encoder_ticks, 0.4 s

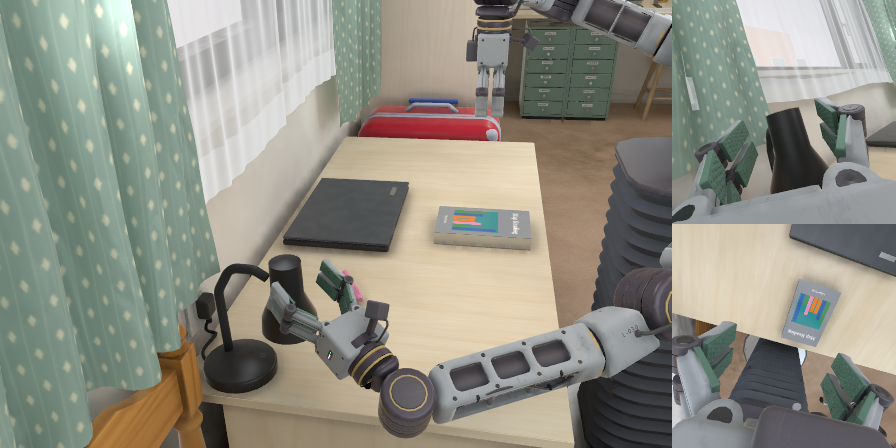R joints 111 17 -88 89 -70 98 -106, 506 46 322, 0 0 -100, 0 -100 0, 112. L joints 38 37 0 40 144 -68 -106, 762 540 183, 75 -54 38, -58 -81 0, 82. Torso joints 230. Camera 507 1311 682, 22 -87 -44, -97 -23 -4
3313,2239,1041,3061,1254,3160,841,112,2486,2464,2052,2499,3690,1278,840,82,230

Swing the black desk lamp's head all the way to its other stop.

3313,2239,1041,3063,1253,3159,843,112,2558,2424,2048,2422,3647,1275,819,78,231
